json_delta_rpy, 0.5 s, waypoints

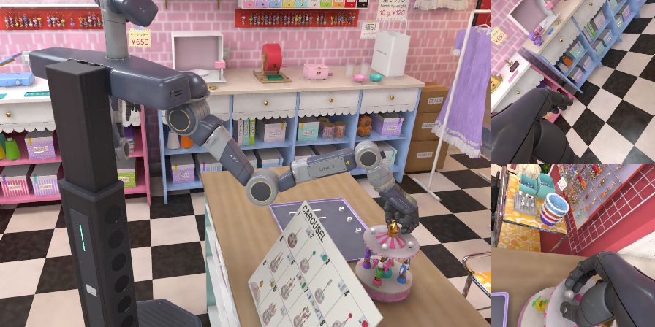R 277 -801 171, 0 0 -100, 18 -98 0, 21, tips 15 29 125, 24 65 125, 6 65 126, -10 40 66, -21 39 59. L 410 368 219, 0 0 -100, -92 -39 1, 96, tips 15 12 123, 21 -106 124, 4 -106 125, -13 -107 122, -28 -104 102. Base. Camera -817 -964 858, 76 47 -44, 54 -84 3

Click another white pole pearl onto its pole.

{"right": {"position": {"x": 0.1, "y": 0.5, "z": -0.1}, "rotation": {"roll": 0.1, "pitch": 0.1, "yaw": 0.5}, "grip": 0.12, "thumb": {"thumb_x": 0.0, "thumb_y": 5.0, "thumb_z": 0.0}, "index": {"index_x": 0.0, "index_y": -5.0, "index_z": 0.0}, "middle": {"middle_x": 0.0, "middle_y": -6.0, "middle_z": 0.0}, "ring": {"ring_x": -0.1, "ring_y": 0.0, "ring_z": -0.4}, "little": {"little_x": 0.2, "little_y": 0.4, "little_z": -0.2}}, "left": {"position": {"x": 0.3, "y": 0.1, "z": -0.2}, "rotation": {"roll": -0.1, "pitch": 0.0, "yaw": 0.0}}, "base": {"forward": -0.1, "left": -0.1, "turn_left": 0.0}}
